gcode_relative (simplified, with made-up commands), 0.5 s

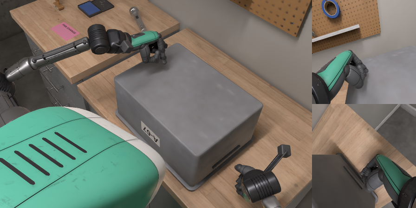R 485 -49 935, 18 83 -53, 42 -55 -72, 0, tips 21 44 80, 17 48 125, 6 44 75, -10 40 66, -22 39 60. L 505 305 1094, 39 -38 -84, -92 -12 -37, 0, tips 21 -43 81, 18 -42 122, 6 -44 74, -10 -40 66, -22 -39 59. Camera 22 -251 1749, 41 50 -76, 78 -63 0

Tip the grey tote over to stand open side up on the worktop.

T1 G91 G1 X0.1 Y-0.3 Z-0.2
T2 G91 G1 X-9.7 Y54.2 Z1.0 A-11.1 B12.8 C9.0 S0.0
T2 M100 (index) 0.2 -2.8 1.2
